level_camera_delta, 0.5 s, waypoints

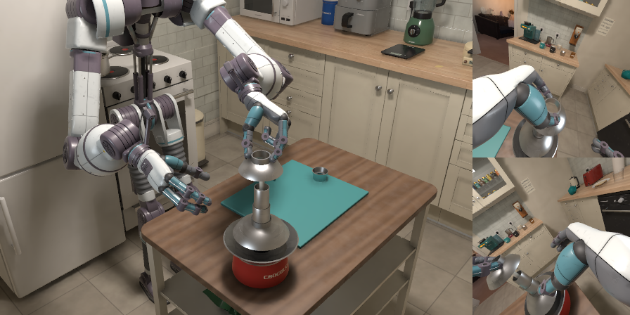R -89 632 962, 89 46 4, 5 0 -100, 100, tips 21 -3 153, 30 118 155, 6 118 155. L 58 560 1007, -23 68 -70, -95 -1 31, 26, tips 21 -25 153, 22 -87 155, 9 -56 79. Base. Camera 929, -1 49 87, 100 1 0

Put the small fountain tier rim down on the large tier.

R500499501500500500499t500501500i500500500m500500500 L501567496499500500484t500489498i501511498m500501501 B500500500
